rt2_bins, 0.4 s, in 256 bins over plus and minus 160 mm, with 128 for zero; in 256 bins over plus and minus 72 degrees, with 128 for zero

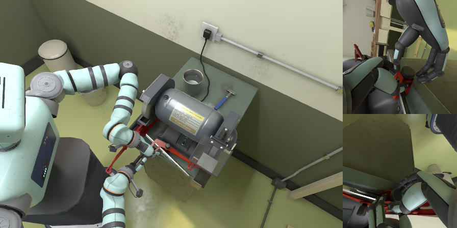R 458 49 10, 71 70 8, -27 37 -89, 38, tips 12 14 104, 18 64 106, 3 64 105. L 481 72 16, 33 39 -86, -76 65 1, 10, tips 14 -29 103, 18 -50 103, 4 -53 104. Camera 520 -259 842, 4 52 -85, 100 -3 3

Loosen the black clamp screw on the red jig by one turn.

0 127 128 128 191 179 152 133 128 128 128 128 128 128 128 128 128 128 128 128 128 128 128 255 127 128 128 128 127 128 128 128 128
